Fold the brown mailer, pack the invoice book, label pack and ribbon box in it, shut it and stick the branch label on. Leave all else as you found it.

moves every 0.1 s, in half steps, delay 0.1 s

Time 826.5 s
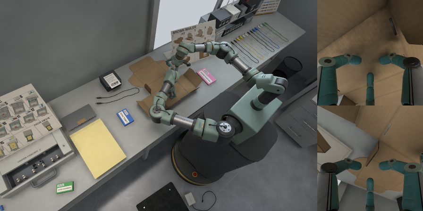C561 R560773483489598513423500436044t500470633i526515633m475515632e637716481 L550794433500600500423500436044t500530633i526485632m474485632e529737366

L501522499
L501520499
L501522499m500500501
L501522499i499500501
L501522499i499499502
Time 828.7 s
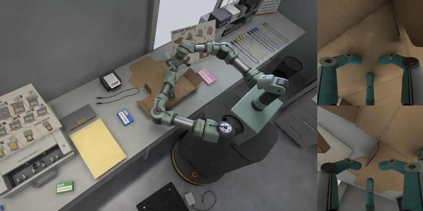C561 R560773483488598513423500436044t500470633i526515633m475515632e637716481 L550796433500600501423500436043t500530633i526486632m474485633e529739366

R501562501
R503560503t500502500 Li498497503
R503552503t500506498i494496498m506497498
R503536503t500504500i497498500m502499500
Rt500504498i495497498m505497498 Li498496503
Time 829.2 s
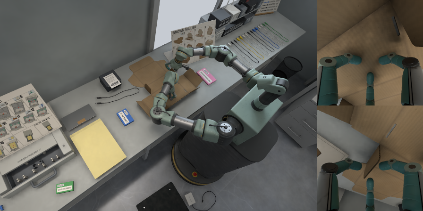C561 R560783483489598513423500436041t500472633i525515632m475514632e637723481 L550796433500600501423500436043t500530633i526485633m474485633e529739366

R503508503t500508496i490494494m510494494 Lm499497502
Rt500501499i497499499m502498499
Rt500504498i493496497m507496497 Lt500500501
R500500500t500496503i503502504m497502504
Rt500504499i494497498m506497498 Lt500501501
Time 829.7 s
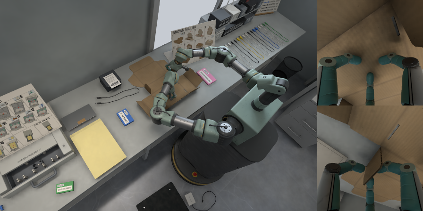C561 R561786484489598513423500436024t500478630i517510629m484509629e637724481 L550796433500600501423500436043t500530633i526485632m474485633e529739366

Rt500500503i503502504m497502504 Li498496503
Rt500504499i496498499m504498499 Lm498497502
Rt500501502i501500503m499500503
Rt500504499i495497498m505497498 Lt500501502
R500498500t500510495i488493492m512493492
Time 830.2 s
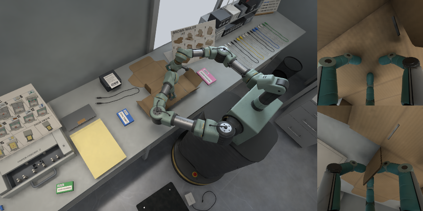C561 R560786484489598513423500436020t500481631i515509631m485509631e637724481 L550796433500600501423501436044t500530632i526485632m474485632e529739366

Rt500502499i498499499m502499499 Lm498497503
Rt500498502i504502503m496502503
Ri502501506m494503506 Li498495504
R499500499m496502504
hold
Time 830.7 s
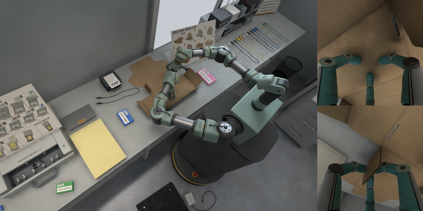C561 R560786484489598513423500436016t500482632i513507632m486508632e637724481 L550796433500600501423500436044t500530632i526485632m474485632e529739366

Ri496497500
Ri495497500
hold
Ri495498500
Rt500504498i496498496m505497497
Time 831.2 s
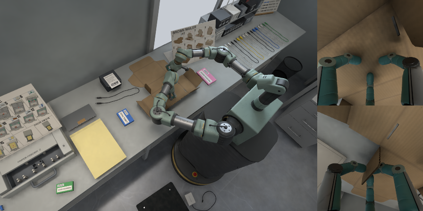C561 R560786483489598513423500436012t500482632i507504633m486508633e637724481 L550796433500600501423500436044t500530632i526485632m474485632e529739366

Rt500511494i488493489m514492490 Lt500502503m498497504
Rt500505500i499499500m504498500
Rt500498502m502499503
R501498501m502499503
Rm504498501 Lt500502502
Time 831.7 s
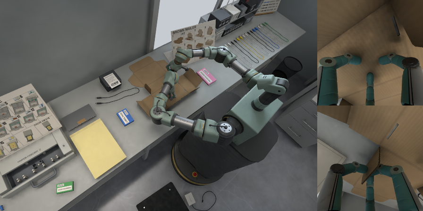C561 R560786483488598513423500436005t500485632i504503632m490506633e637724481 L550796433500600501423500436043t500530633i526485632m474485633e529739366

Rm505497499 Lm498496503
Rm505497499 Li499495504
Rt500509495i490495492m510495491
Rt500515490i482491483m517490483
Rt500519486i477488475m522488475
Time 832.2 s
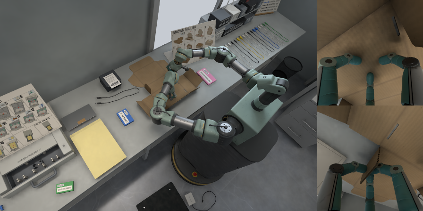C561 R560786483489598513423500436003t500484632i505502633m493503633e637724481 L550796433500600501423500436043t500530633i526485632m474485633e529739366

Rt500517488m521488477
Ri477487476m522488477
R501498501i477486476 Lm497496503
Lt500503502i500494504
hold
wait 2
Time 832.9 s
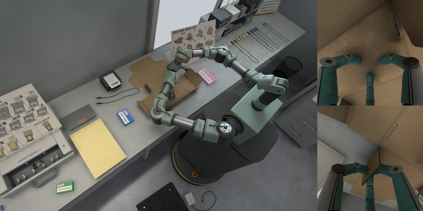C561 R560786483488598513423499436000t500488631i504503632m494503632e637725481 L550796433500600501423501436043t500530633i526485632m474485633e529739366

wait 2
Li501494504
R503496500
R507490496503500500500
R511484492506500503500
R517480486
R520478480507502504500
R524476476507502504500t500516488
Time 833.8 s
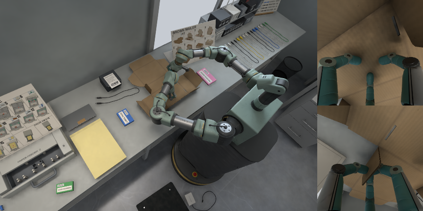C561 R561785482487598515423500436000t500488631i504503632m494503633e638724482 L550796433500600501423501436043t500530632i526485632m474485632e529739366

R526476472508500506500
R529476469508500506500 Li501494505m496496504
R530478465508500506500t500516487 Lt500504503
R530482459508500506500
R533486457508500506500 Lm495497504
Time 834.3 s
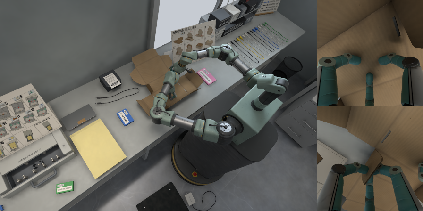C561 R565782478483597520423500436000t500488632i503503633m493503633e643722485 L550796433500600501423501436043t500529632i527485632m475484632e529739366

R535492455507500507500
R536500454507500507500 Lm494498504
R537508455507500507500
R535514455508500506500 Lt500505503
R535522458508500506500 Lm493498504
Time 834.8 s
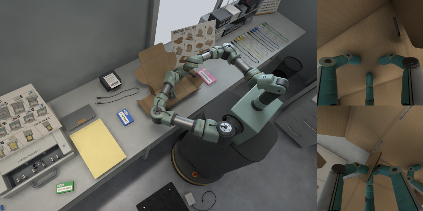C561 R571780471478594526423499436000t500488632i502502633m493503633e646722487 L550796433500600501423501436043t500529632i527485632m475484632e529739366

R530526462507500504500 Lm493499504
R527528468506500503500
R522526473504500501500 Li500494505
R516524482504500501500 Lt500505503m492499504
R510520487
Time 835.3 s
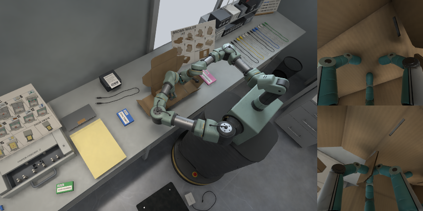C561 R575783465474592530423499436000t500488632i502503633m493503633e647724487 L550796433500600501423501437043t500530632i526485632m475484632e529739366

R506522492
R504522496 Lm492499504
R501524499
hold
Lm492500504
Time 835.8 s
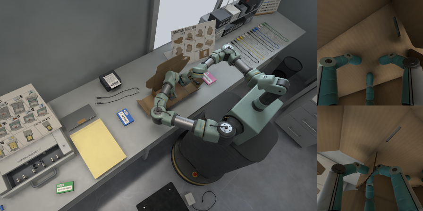C561 R577786463473591532423500436000t500488631i502503633m493503633e647726487 L550796433500600501423501437044t500530633i526485632m474484632e530739366

R499516504
Rt500516488
hold
R499516504
hold
L499498499i501493505
L499448499499500501500
L499396496499502501500t500509507i511488511m484495510
L496350493500504500500t500511511i517488514m484492513
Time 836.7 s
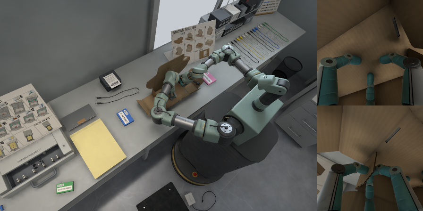C561 R577786462473591532423500436000t500488631i502503632m493503632e647726487 L550795433500600500423500437049t500533635i525482635m470485635e529739366

L476344470504504496500t500509510i511498508m494494509
L441374440513504487500t500504506i503503503m502498504
L405414411522502479500i498506499m506501500
L380444394526502475500t500499499m504501499
L366462388527500474500t500500499i499502499
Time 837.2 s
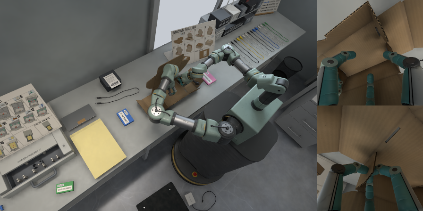C561 R576786463473591532423499436000t500488631i502503632m493503632e647726487 L544771427504600505421506439072t500543646i538477646m460478646e524724357

L359470389527500474500
L360486396529500472500
L368512405530502468500
L395540424530502468500
L431564450527502471500
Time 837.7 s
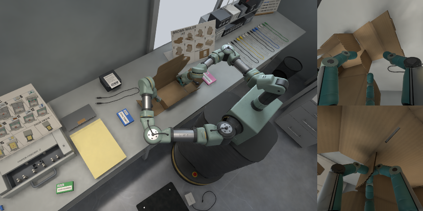C561 R576786463473591532423500436000t500488631i502502632m493503632e647726487 L518767407523595523425532443070t500543645i537479645m462479645e521726327

L465564473520500478500
L487546490513500487500
hold
hold
hold
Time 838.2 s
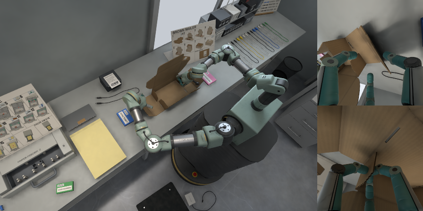C561 R576786463473591532423500436000t500488631i502503632m493503632e647726487 L510776401536587534430550449070t500543645i537479645m462479645e523732320

hold
L511528506507500490500
L521552513513498482500
L535564525517500478500
L543552533516500479500
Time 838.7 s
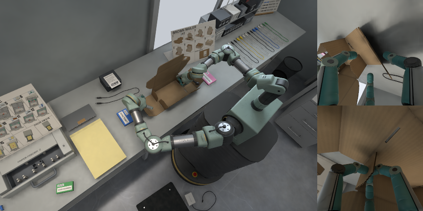C561 R576786463473591532423500436000t500488631i502503632m493503632e647726487 L511779402539584537432553450070t500543645i537479645m462479645e523735320

L548532537513500485500
L549516539
L546504536
L543492533503500497500
L535484527
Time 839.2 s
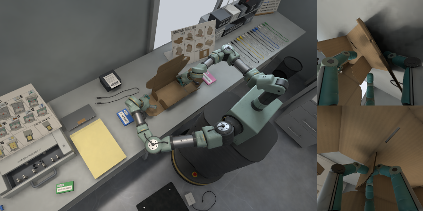C561 R576786463473591532423500436000t500488631i502503632m493503632e647726487 L520786409547577543438564454070t500544645i537479645m462479645e525742321

L527476519
L522468517t500495500
L520464514t500494500
L521458516t500492500
L524456519500502500500t500490499
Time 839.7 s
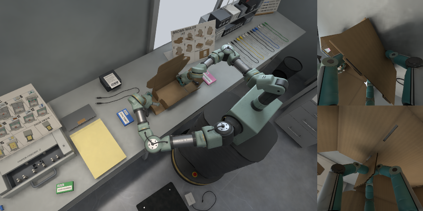C561 R576786463473591532423500436000t500488631i502503632m492502632e647726487 L523782411547577543438564454074t500549646i537479645m462479645e525742322

L531456523497500503500t500489499
L536458529493500510500t500488499
L543464533484500521500t500489499
L550472540474500531500t500489499
L556480543465500542500t500491499
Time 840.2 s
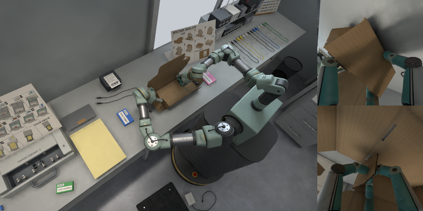C561 R576786463473591532423500436000t500487631i502503632m492502632e648726487 L527774415541582539434557451070t500543645i537478645m462479645e523738325

L559490546460498548500
L559500546458498552500
L555508545460498550500t500493500
L549514539464498546500
L541518533468498539500
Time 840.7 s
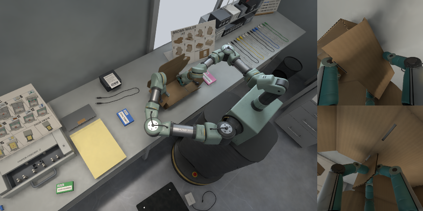C561 R576786463473591532423500436000t500487631i502503632m492502632e647726487 L536772422512598516423519439070t500542645i538478645m462478645e522728342

L528518523478498527500t500494501i499502500
Lm501501500
L503512500500500500500t500495501
R503512497499500499500 L489506489507502490500
L473494476514502480500t500496501
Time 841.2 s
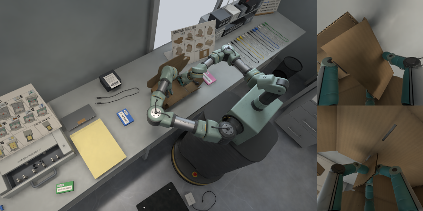C561 R577786463473591532423500436000t500487631i502503632m492502632e647726487 L539772425496600504422500437068t500541645i537479645m463478645e523721355

L459482464520502472500
L447464454526502466500
L436444445530502462500t500499500
L424428437533504459500i500499500
L413424428537504455500t500500495i497501495m503502495
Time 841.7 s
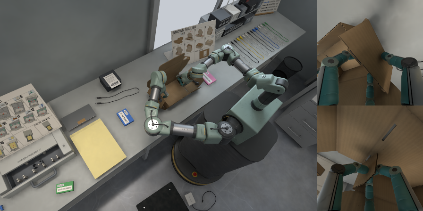C561 R577786463473591532423500437000t500487631i502503632m492502632e647726487 L532769419512598516423519439066t500538646i537479645m463479645e521724341

L405436419540504452500i496502494m504502494
L404456412543504453500t500500494i496502494m504502494
L425490414550512471500t500498494i496502494m504502494
L454522419558522494500t500496497i497502499m503502499
L488548428563530519500t500490497i488507496m512507496
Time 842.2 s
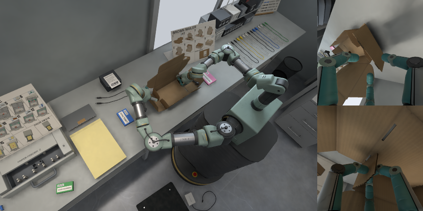C561 R577786463473591532423500437000t500487631i502503632m492502632e647726487 L515758404541582541432557454056t500537638i531482638m469482638e522725321

L512562432566532533500t500499499i500500499m500500499
L526570438567534543500t500498500i496502497m504502497
L532572441567532543500t500494498i491505494m509505494
L529564449559528540500t500502499i503498500m496498500
L523552458548522532500
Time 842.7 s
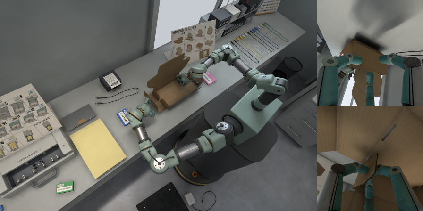C561 R577786463473591532423500437000t500487631i502503632m492502632e647726487 L516769393537569563416553491043t500531637i525486635m475486635e530732295

L514532475532514522500i509495503m491495503
L509516486
hold
Lt500500499
hold
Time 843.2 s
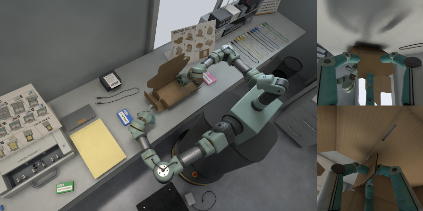C561 R577786463473591532423500437000t500487631i502503632m492502632e647726487 L519776388535558573409540511053t500535636i530483636m470483636e535731286

Lt500501500
Lt500500501
Lt500500501
hold
L501498499
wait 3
R503514497 L528506512500496500500
R503516497 L551512523503494500500t500501501i501499501m499499501
L572514536
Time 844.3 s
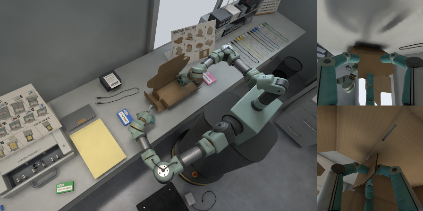C561 R577786463473591532423500437000t500487631i502503632m492502632e647726487 L519776388534558574409540510053t500535636i530483636m470483636e535730285

L577508542t500502502i502499502m498499502
L577502545
L577500545
L576498541503500497500
L574498536m500499501
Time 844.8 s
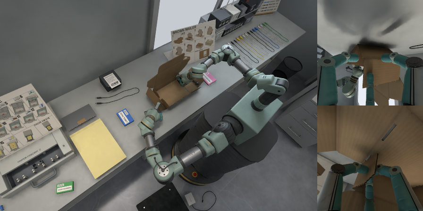C561 R576786463473591532423500437000t500487631i502503632m492502632e647726487 L532778395533558575409540508058t500537638i532481638m468482638e536732285

L569500533
L562500532501500499500m501499501
L553500529504500499500
L543498527i499500500m503499500
L532498527
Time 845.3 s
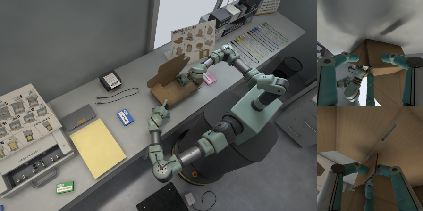C561 R576786463473591532423500437000t500487631i502503632m492502632e647726487 L545778402533556576410542509059t500537638i532481638m466482639e535735288

L519498529t500498498i498501498m502499500
L511500534494500503500t500497499i496503499m505502499
L504500535484500507500t500495498i494504498m506504498
L500504534469498514500
L502506531454498519500
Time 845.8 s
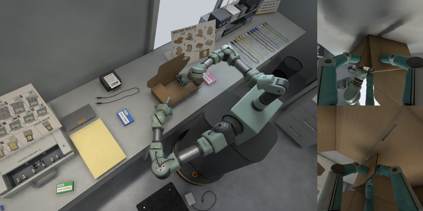C561 R576786463473591533423500437000t500487631i502503632m492502632e647726487 L548778406533556576410542509054t500535637i530483637m469481638e533738293

L504508527440496525500t500498500
L504512521429494530500i499500500m501503500
L503514517423494533500
L501516513419496534500
L500518508422498534500
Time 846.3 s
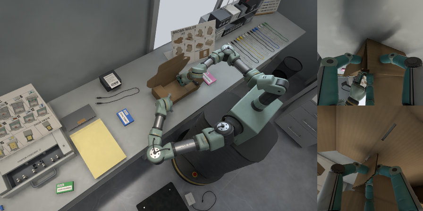C561 R576786463473591533423500437000t500487631i502503632m492502632e647726487 L548780410523580555405530496048t500533637i526485636m472483637e526738312

L500522506425498531500i500501500
L499526501435498527500i499501500m502501500
L499534499446502522500
L494538491463524516500
L495530486480550511500
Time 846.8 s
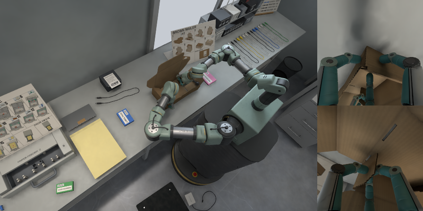C561 R577786463473591532423500437000t500487631i502503632m492502632e647726487 L548784411504599510401505486048t500532636i527485636m471482636e522730339

L495514480490572507500
L497504480497572503500t500498498i498501497m504503497
L499502484497552500500
L500500489
hold
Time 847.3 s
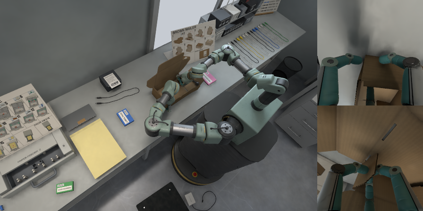C561 R576786463473591532423500437000t500487631i502503632m492502632e647726487 L547788408500600501402500519046t500531635i525486635m470484637e522727342

hold
hold
hold
R500498500500500500500 L500498500500500500500
hold
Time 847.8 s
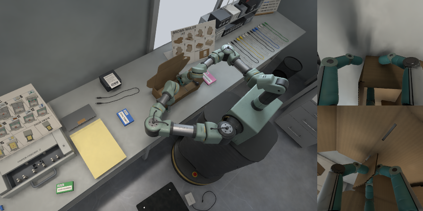C561 R576786463473591532423500437000t500487631i502503632m492502632e647726487 L548788408500600500404500527045t500530634i524486633m469484636e521727342

Lt500500499i499501498m507502496
Lt500498497i498501497m505502496
Lt500498497
R504502499 L503496497500502500500t500496497i498501498m505502497
R506510497499500499500 L504496493500506500500t500494498i496503499m507504497
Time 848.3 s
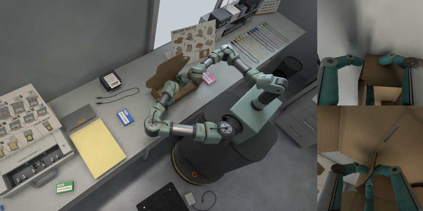C561 R576786463473591532423500437000t500487631i502502632m493502632e647726487 L547788408500600500404500527040t500530633i522487631m474485633e521727342

R506518497 L502496493499512501500t500493498i495503499
L497496497499516501500t500495499i497502500m506504498
L491498506493518496500t500497499i500500501m504503499
R507518499497498497500 L486500514476512481500t500499500i502499501m503501499
L483506520458508465500
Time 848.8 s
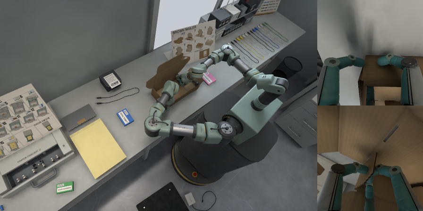C561 R576786463473591532423500437000t500487631i502502632m492502632e647726487 L547788407501600500406501534035t500526632i519489630m474486633e521726342

L484514518445504455500t500501500i502499500m502501499
L488522514445502455500t500499500i497502498m505505498
L493518510459500467500t500493497i488507493m512509494
L496512504t500492496i489506494m514509493
L499510501t500492496i489505495m514510493
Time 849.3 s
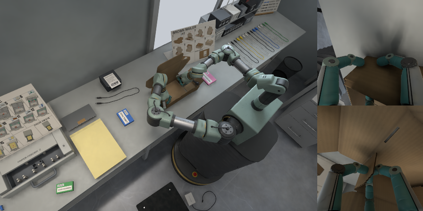C561 R576786463473591532423499436000t500487631i502502632m492502632e647726487 L545790409525592469411534531033t500524631i519491630m476484632e524724356

L501512499t500493497m513511492
L501516496496500499500i492502496m513511492
L503520494t500494498m513511492
L504522496494500497500
L504522496t500492498i491503497m514511492
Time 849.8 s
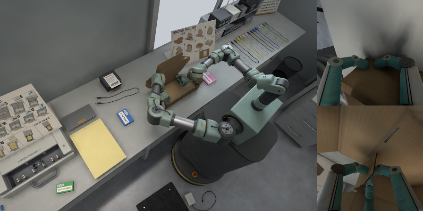C561 R576786463473591532423500436000t500487631i502502632m492502632e647726487 L544792408527590467412537530022t500519628i514495627m482486630e524725359

L506520497494502497500t500492498i490503496
L506520497t500492498i490503496m513511493
Lt500492498i490502496m512511493
Lt500492497i490502495m513512492
L509514497t500491497i490502494m514512491
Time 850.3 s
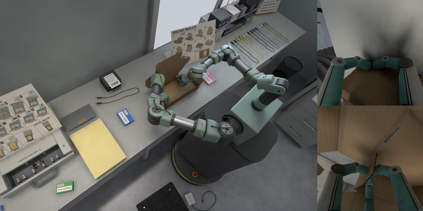C561 R576786463473591532423500436000t500487631i502502632m492502632e647726487 L544793408528590465413538530013t500516627i510498626m487488628e525726360

L509514497497500497500
Lt500490496i489502493m514512490
hold
Li489502493m514513489
hold
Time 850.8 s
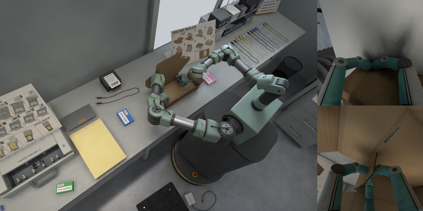C561 R576786463473591532423500436000t500487631i502502632m492502632e647726487 L544793408527590465412538530010t500514628i508500626m488489628e525726360

R508514500499502499500t500514490i481488480m521490481 Li490500494m513512490
R516504502499504499500t500511493i485490485m518492486 L510514499t500494498i494498498m510510494
R520496503499506499500t500509495i487492488m515494489 L511518497496500496500t500496500i497496500m507508496
R518490504t500507495i489493490m513495490 L511520497494500494500t500498500i499495501m505507497
R513486504t500506496i491494492m511496492 L510524496493500493500t500499501i500495502m503506498
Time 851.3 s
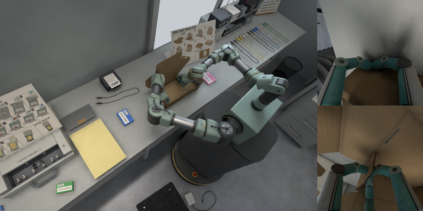C561 R577786463474591532423500437000t500487631i502502632m492502632e648726488 L544793408527590465412538530009t500514628i508501626m489489628e525726360

Rt500505497i492494493m510496493 L511530494t500500502i501494503m502505499
Ri492495493m509496493 L511534494493498490500t500501502i501495502m501505499
L511534494490498490500i501495502m501504500
Rt500505497i493495494m508497494 L511536494
Rt500504497 L510536493i500496501m500502500
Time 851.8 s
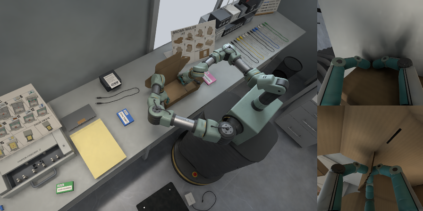C561 R578785464474591532422500438001t500487632i503502633m492503633e649725488 L544794408527590465412538530011t500515629i511497628m488492629e525726360

L510536493489500489500t500500501
hold
Rt500504498
hold
Ri493496495m508497495
Lm500501500
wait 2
